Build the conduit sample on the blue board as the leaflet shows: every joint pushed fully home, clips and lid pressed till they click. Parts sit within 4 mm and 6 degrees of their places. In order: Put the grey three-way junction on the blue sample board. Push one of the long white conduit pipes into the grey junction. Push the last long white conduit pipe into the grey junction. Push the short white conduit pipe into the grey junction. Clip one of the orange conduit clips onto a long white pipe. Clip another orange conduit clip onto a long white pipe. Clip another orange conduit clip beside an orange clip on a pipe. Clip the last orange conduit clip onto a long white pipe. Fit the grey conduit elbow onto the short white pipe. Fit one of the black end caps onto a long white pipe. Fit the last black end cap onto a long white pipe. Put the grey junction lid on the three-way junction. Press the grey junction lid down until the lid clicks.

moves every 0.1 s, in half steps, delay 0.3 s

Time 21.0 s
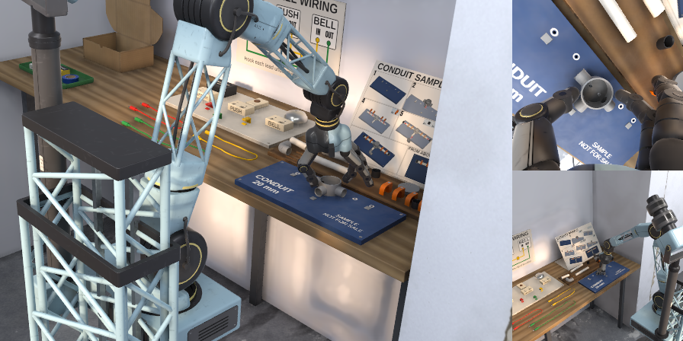C525 R556710688514596525599484505064t500455676i530599675m500542678r470599675e483580597

R500500500i500510492r500510492
Ri500506495r500506495
Rm500501500
Rt500493503i500497503m500507502r500497503
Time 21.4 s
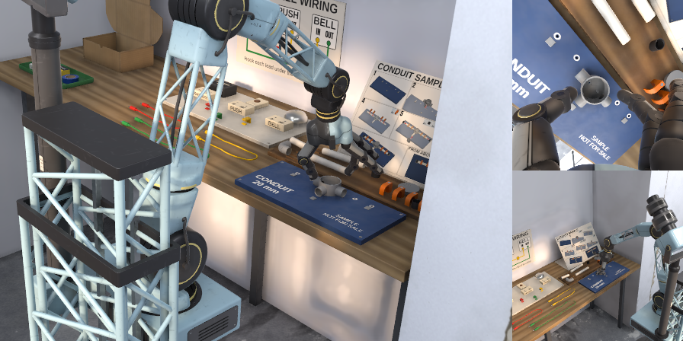C525 R557706688514596525599484505068t500453676i530620661m500545678r470620661e481580595

Rt500478505i500485511m500521504r500485511
Rt500464502i500474517m500535501r500474517
Rt500463497i500476514m500535498r500476514
Rt500475496i500481509m500521497r500481509
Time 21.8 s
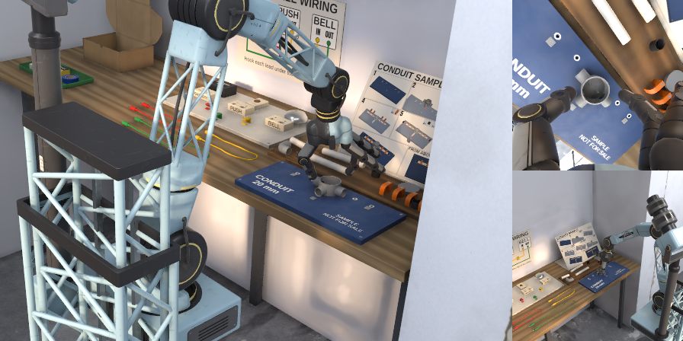C525 R556706688514596525599484505072t500451676i530623658m500547679r470623658e481580595

Rm500512497
Rt500494498
hold
R500500502t500500499i500497501m500499500r500497501
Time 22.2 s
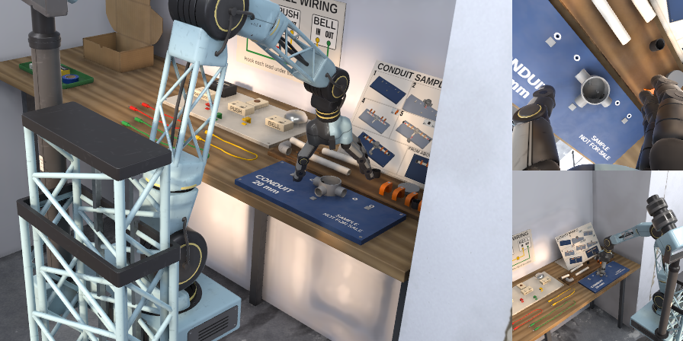C525 R556706688514596525599484505149t500413678i530596676m500585680r470596676e481580595

R502498512500496498500t500504500i500493501m500494500r500493501
R506496524500490494500t500508500i500491500m500491500r500490500
R505494530500486492500t500510500i500490500m500490500r500490500
R505496530502486494500t500510500i500490500m500490500r500490500
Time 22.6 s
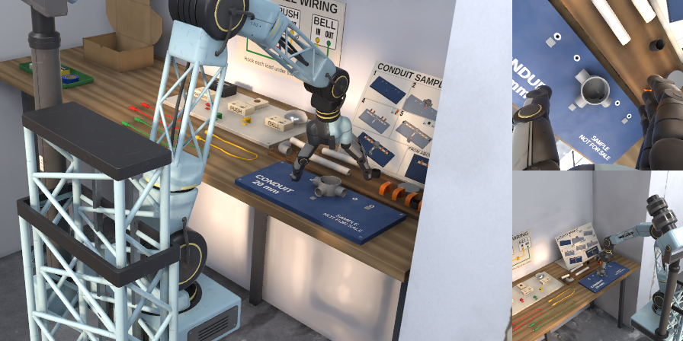C525 R556706688514596525599484505152t500409676i530589678m500589678r470589678e481580595

R505496530502488494500t500509500i500490500m500490500r500490500
R507496530500488492500t500507500i500489500m500490500r500490500
R505494530500488492500t500506500i500489500m500490500r500489500
R505494530502488494500t500507500i500489500m500489500r500489500
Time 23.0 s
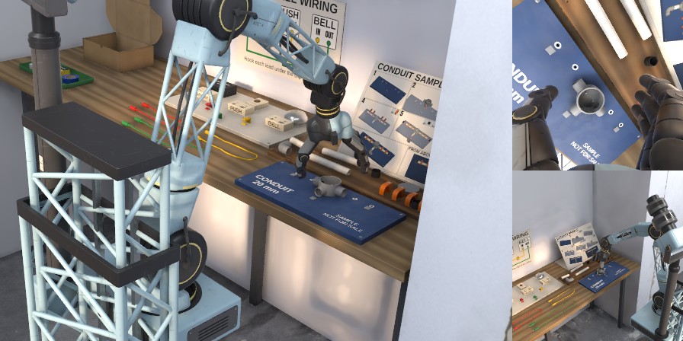C525 R558705695516595527597479515132t500420676i530576678m500575679r470576678e482580597

R505494530502488494500t500507499i500489500m500489500r500489500
R505494530500488492500t500508499i500489500m500489500r500489500
R503494530500488492500t500509499i500489500m500489500r500489500
R505496530500488492500t500509500i500489500m500489500r500489500
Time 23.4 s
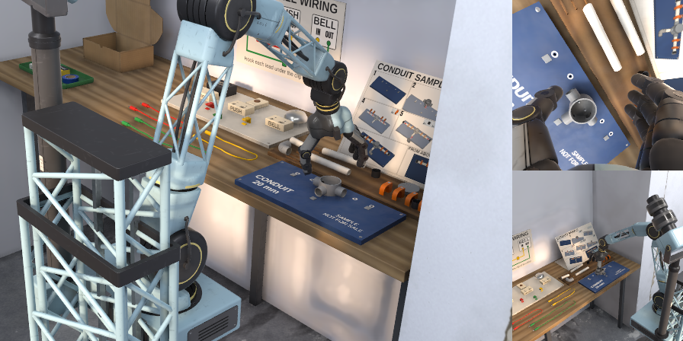C525 R559703701518594529594475523111t500429677i530562678m500562678r470562678e484581600

R507496530500488492500t500510500i500489500m500489500r500489500
R505496530498486494500t500511500i500489500m500489500r500488500
R505496528498486496500t500511500i500488500m500488500r500488500
R505496530498488496500t500510500i500488500m500488500r500488500
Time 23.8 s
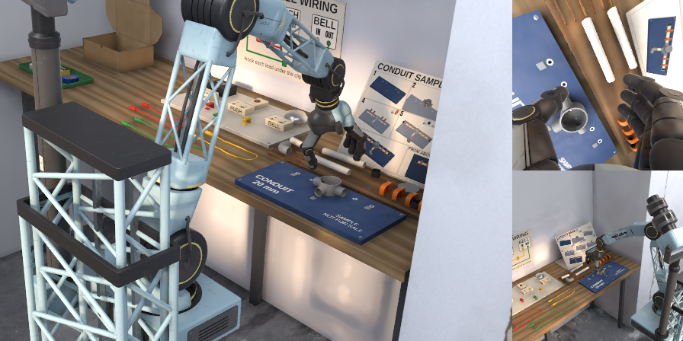C525 R560702708521593531590469531088t500438676i530548678m500549678r470549678e486582603

R505498528496490496500t500510500i500488500m500488500r500489500
R505500530492488498500t500511500i500489500m500489500r500489500
R507500528492488500500t500512500i500494500m500494500r500495500
R507500528492490500500t500512500i500494500m500494500r500494500
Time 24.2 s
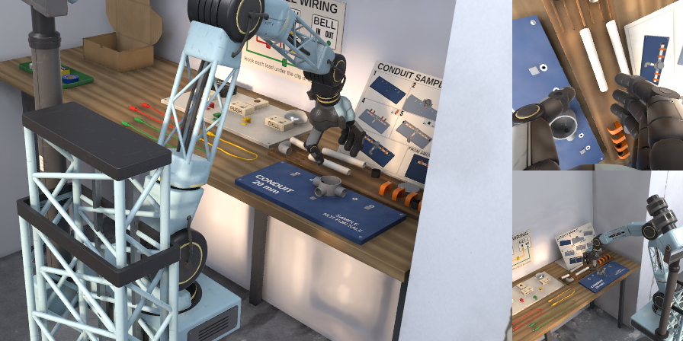C525 R561702714521593531585467540061t500450676i530534678m500535678r470534678e488583606

R505500526492490500500t500512500
R504500524492490502500t500512500
R506502524490490504500t500502499i500498499m500498499
R506502524490490504500t500503499i500497499m500497499r500497499
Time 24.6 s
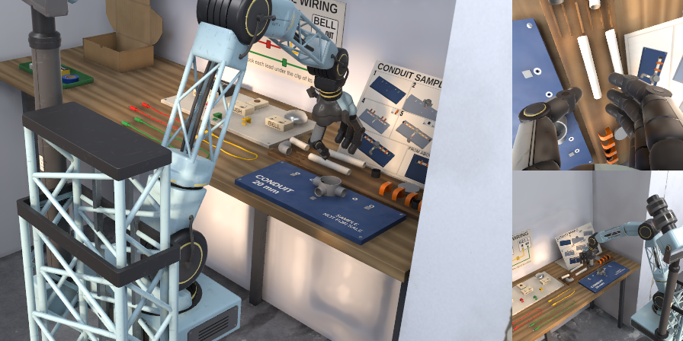C525 R562702720519594527582469549039t500463676i530525678m500525678r470525678e492586612

R506504524490490504500t500503500i500500499m500499500r500499500
R506502522492490504500t500504500i500501500m500501500
R504502524492490504500t500504500r500501500
R504504524490490504500t500502499i500499500m500499499r500499499
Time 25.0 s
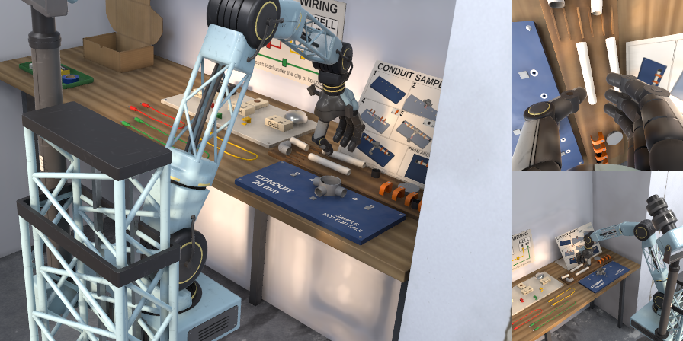C525 R563702724515596522579475556030t500469676i530522678m500523678r470523678e497589618

R504502524490490504500t500501500i500500501m500501500r500501500
R506502522490490504500t500501500m500500501r500499500
R506502522492490504500t500504499i500499500m500499500r500499500
R506504524492490506500t500507498i500497499m500496499r500497499
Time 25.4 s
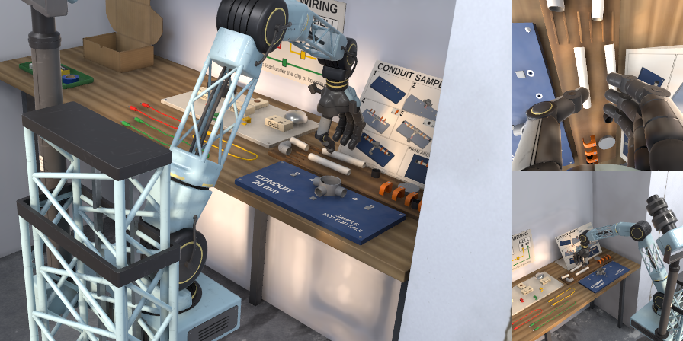C525 R564703729511598517575481563026t500474675i530523677m500523678r470522678e501593624

R506502524492490506500t500500501i500501500m500501500r500501500
R506504522492492504500m500502500
R504504520492492504500
R504504520492492504500i500501500
